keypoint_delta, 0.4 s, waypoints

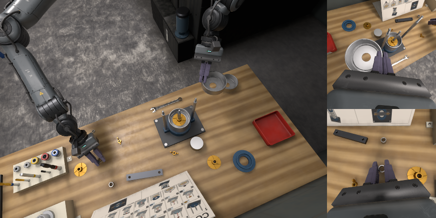R -332 767 119, 38 77 -52, -80 0 -59, 20. L 113 584 395, -15 77 -62, -97 0 24, 5. Base. Camera 821, -6 90 42, 100 7 0

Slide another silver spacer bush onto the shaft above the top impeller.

R620423527485500490517500513 L500499500506500499496500501 B500500500
